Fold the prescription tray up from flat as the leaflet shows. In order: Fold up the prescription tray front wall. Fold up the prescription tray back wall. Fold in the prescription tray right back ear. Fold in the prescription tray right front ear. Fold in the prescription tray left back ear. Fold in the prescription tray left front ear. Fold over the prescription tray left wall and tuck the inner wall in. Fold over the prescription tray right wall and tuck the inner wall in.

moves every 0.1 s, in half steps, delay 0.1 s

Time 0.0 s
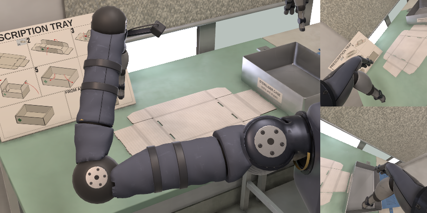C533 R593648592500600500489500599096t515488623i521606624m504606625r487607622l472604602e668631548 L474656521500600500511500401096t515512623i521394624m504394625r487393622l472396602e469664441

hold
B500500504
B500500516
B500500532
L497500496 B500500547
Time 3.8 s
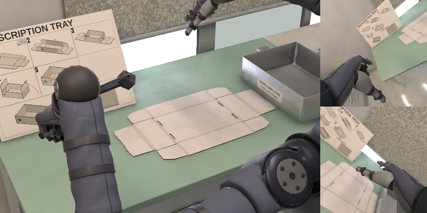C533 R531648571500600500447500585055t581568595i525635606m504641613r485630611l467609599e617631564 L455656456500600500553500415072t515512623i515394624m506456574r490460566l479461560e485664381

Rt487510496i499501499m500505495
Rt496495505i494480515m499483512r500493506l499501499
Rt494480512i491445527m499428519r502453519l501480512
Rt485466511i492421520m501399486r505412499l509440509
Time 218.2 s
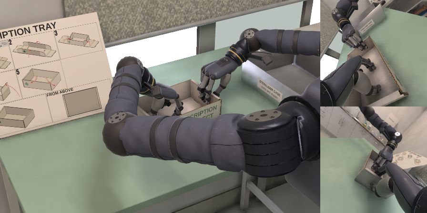C533 R535711588473594482421467448003t514541621i524559625m505559625r490543556l478542551e634663578 L502716568500600501417501444050t514486624i523422626m506420626r490460566l479461560e478665480

R492542501501498484500t504522490i497486494m500487494 Lm500499501
R492542501501498482500 Li501499500
R492542501499500480500 Lm500499500
R492542501499500480500e471492499 Lt504500500i501498499
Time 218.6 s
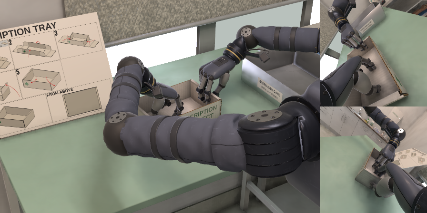C533 R535711588479597485419474447003t515541621i524559625m505560625r490543555l478542551e632661578 L502716568500600501417500444050t513486625i523422626m506420626r490460566l479461560e478665480

R492542501499498482500 Lt505500500
Lm501500500
hold
Li499501500
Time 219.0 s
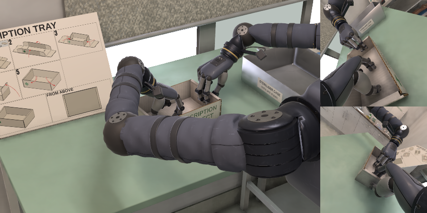C533 R535711588485598487418480447003t515541621i524559625m505559624r490543554l478542551e630658579 L502716568499600501417500445051t514486624i524420625m506420625r490460566l479461560e478665480

Lt506500500
Rt502517493i498489496m500490495r500500501
R494542501496498490500t501506498i499496499m500497499 Lm500501501
R494540501498498490500t500499500i500501500m500501500r500500501 Lt503496500i500501500m500501500r500500499l500500499
R494536501498500490500t500498500i500502500m500502500r500501500 Lt502492500i500503501m500504500r500500497l500500498
R494534501498500490500t500497500i500503500m500503500r500500501 Lt502489499i500504500m500505499l501500497
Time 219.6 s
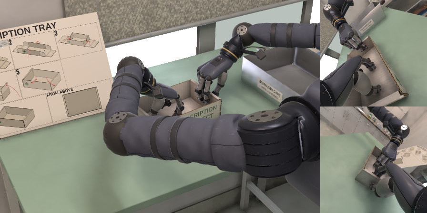C533 R535711588486598488418481446005t515540622i524560625m505560625r490542554l478542551e629657579 L502716568500600501417500445051t514486624i523421625m506420625r490460566l479461560e478665480

R496528501500500490500t500497500i500504500m500504500 Li500504500r500500497
R496522501502498489500t500485501i500512500m500512500r500499507l501498503 Lt502493500r500500497l501499497
R498514500502498489500t500472502i500519501m501520501r499501509l500499503 Lt501496500i500503500m500500501r500500497
R500504500505500491500t500473502i500518501m501518501r499499509l501498505 Lt501498500i500502500m500499501r500500497l500500498
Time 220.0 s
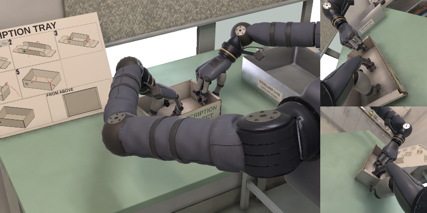C533 R534712588488599491417485446018t515533622i524565625m505566625r491542554l478541552e629656579 L502717568500600500417500444045t514483624i524421625m506425624r490460563l479460556e478665479

R500498502505500493500t500485501i499512500r499499512l500499503 Lt500499500m500498500r500499498l500500499
R498492500503500495500t500496500l500500503 Lt500499500m500498500r500499500
R498488500503500495500t500501500r500500508l500500502 Lt500500501i499500500r500499501l500500501
R498486502503500495500r500500501 Lr500500502l500500502
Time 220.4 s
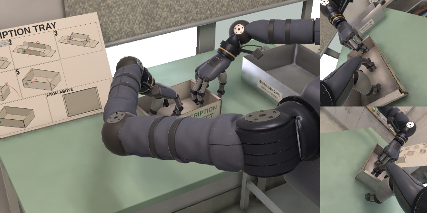C533 R535711588492600495417490445060t515508624i524584626m506583626r490540568l478540557e629654579 L502717568500600500417500445046t515483624i524422625m506423625r490459560l479460554e478665480

R496492503r500500499l500500501 Lm500499500r500500502
Rr500500496l500500501 Lt500501500r500500502l501500502
Rr500500498 Lr500500502
Rr500500498l501500501
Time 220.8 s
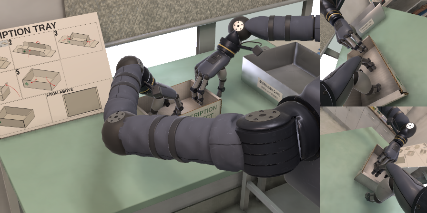C533 R535709588494600496417493445059t515509624i523584625m506584626r490540568l478540559e629652580 L502717568500600500417500445046t515484624i524422625m506422625r490459563l479460557e478665480

Ll500501501
hold
R498500502l500499501 L495518497r500500501
R498482502 L495492497
R496460503 L496460499
R498448500e501468504 L498424500t500501500i500499500m500499500r500500502l500500502
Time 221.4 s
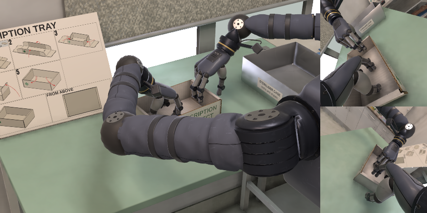C533 R534706588494600496417493445059t515510624i523584625m506584626r490540567l478539560e629651580 L501715568500600499417500445047t515484624i523422625m506422625r490459565l479461558e478665479

R504446499e503466504 L499408494500498500500t500501500
R513440516498502500500e507468503 L493414485500490500500l500500501
R520440535496508499500i500499500 L486430474500482500500
R521456541492516499500 L475450460500474500500
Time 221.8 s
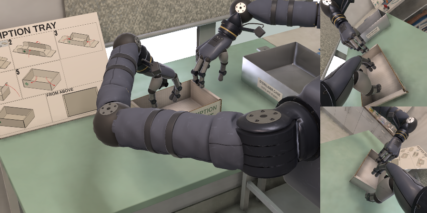C533 R536693590494600496416492446059t515510624i523584625m506584626r490540567l478539560e630644580 L500697566500600500420500440049t515485624i523421625m506421625r490459566l479461560e475658478

R518476536488524500500t500501500 L469462448500466500500
R517490532486530500500 L468466444500462498500
R517496530484534501500m500499500 L468466444500462500500e473478421
R517500530484534501500i500499500 L468468444500464500500e477474423
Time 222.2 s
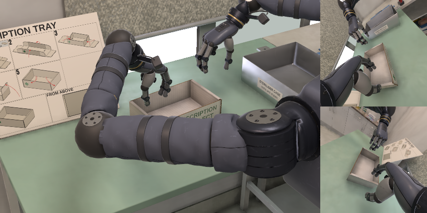C533 R540688598493599488407489464058t515510624i523584625m506584626r490540567l478539560e634642581 L494688555500600500437500422049t515485624i523421625m506421625r490459566l479461560e468654463

R517500530484534503500t500501500i501500500 L468468444500464500500
R517500530484534503500i500499500 L466468443498464500500
R515498530486534500500t500501500 L468466442498462498500
R515498530486532500500 L468468444500462498500
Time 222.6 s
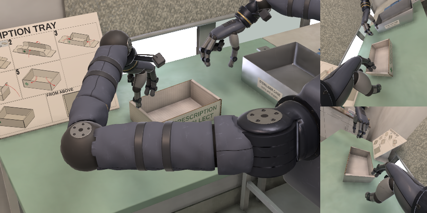C533 R543688604487597478402484490057t515511624i524583626m506583626r490540567l478539560e641643581 L487681543500600500461500408049t515485624i523421625m506421625r490459566l479461560e464649447

R517498530484532501500t500501500m500499500 L469470448500466500500
R517498530484534501500i500499500e524492500 L481482469498480500500
R517498530484534501500t500501500 L494494489
R517498532484534501500i500499500
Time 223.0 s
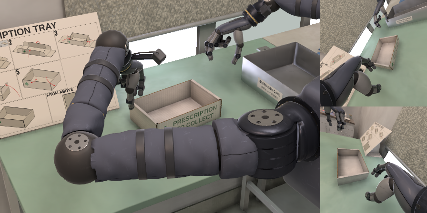C533 R546687610480594471403485517056t515511624i523582626m506582626r490540567l478539560e646643581 L482676534501600500480500402049t515485624i523421625m506421625r490459566l479461560e463646435

R517500532484534501500m500499500 L500500502500500500500
R517498528486534500500t500501500i500499500
R516496526486534500500
R517498528484534503500t500506500i500497500m500497499r500500498l501501499
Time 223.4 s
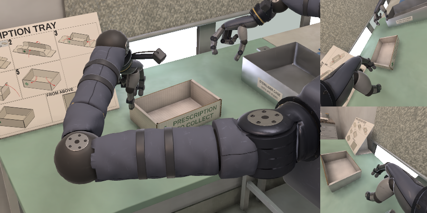C533 R550686616472590466410488543054t515512624i523581626m506581626r490540567l478539560e651642580 L482676534501600499480500402049t515485624i523421625m506421625r490459566l479461560e463646435

R517500530484532503500t500501500i500499500m500499500r500500499l501500500e518486497 Le500502500
R519498529486532500500 Le500492498
R517496530486534500500
R517498528484534501500
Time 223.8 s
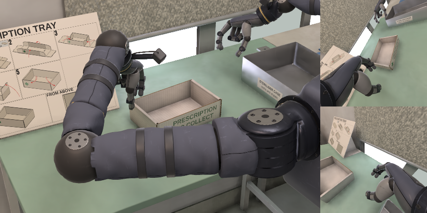C533 R553686623462585464424494565051t515514624i523580626m506580626r490540566l479539560e655639580 L482676534501600499480500402049t515485624i523421625m506421625r490459566l479461560e463645435

R519498527484534501500t500501500i500499500m500499500
R517498528484534501500t500501500
R517498528484534501500
R517498528484534501500
